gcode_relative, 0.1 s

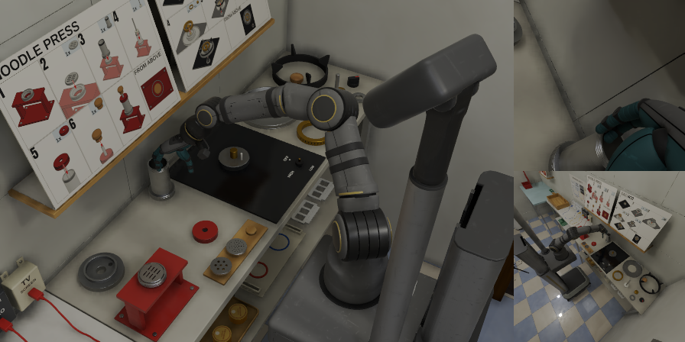R 594 -80 130, 3 -4 -100, 92 38 1, 70, tips 13 -2 104, 18 80 105, 3 80 106. Base. Camera -151 801 1186, 36 -63 -69, -87 -49 0

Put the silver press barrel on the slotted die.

G91 G1 X0.6 Y1.6 Z1.1 A-2.5 B-1.2 C2.5 S69.8
